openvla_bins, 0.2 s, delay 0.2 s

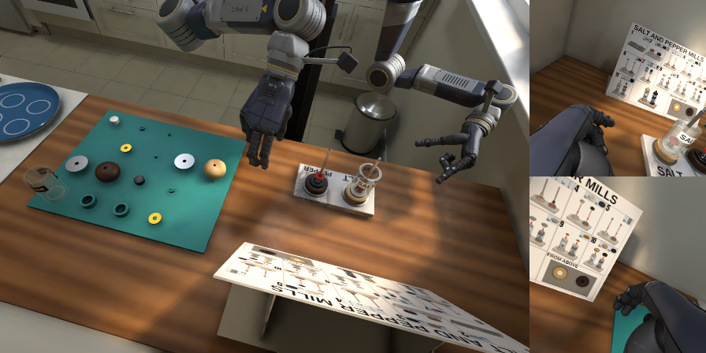R 12 -56 549, -2 59 81, -48 70 -52, 66, tips 15 6 124, 24 87 125, 6 87 125, -10 40 66, -22 39 59. L 419 -39 692, -89 33 30, -11 -82 57, 72, tips 15 12 123, 15 -106 124, 6 -44 74, -10 -40 66, -22 -39 59. Base. Camera 1463, 7 -57 -82

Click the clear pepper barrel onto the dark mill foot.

90 129 128 128 128 128 174 128 128 128 128 128 128 128 128 128 128 128 128 128 128 128 128 128 128 128 128 128 191 128 128 128 128 128 128 128 128 128 128 128 128 128 128 128 128 128 128
